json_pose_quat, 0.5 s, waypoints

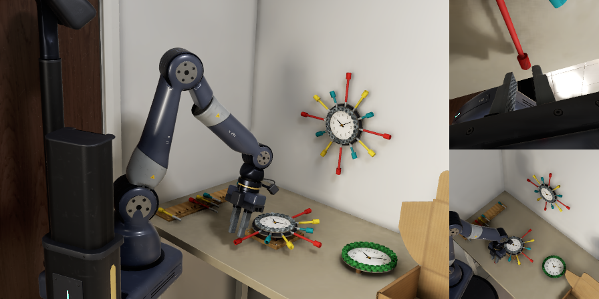R 238 -228 867, -28 11 -95, -39 -92 1, 25. Camera -1163 -767 1607, 88 37 -31, 40 -92 4
{"arm": {"position": [0.238, -0.228, 0.867], "rotation": [0.027, -0.968, 0.198, 0.153], "gripper": 0.025}}

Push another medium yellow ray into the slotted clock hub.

{"arm": {"position": [0.276, -0.131, 0.893], "rotation": [0.042, -0.899, 0.421, 0.112]}}
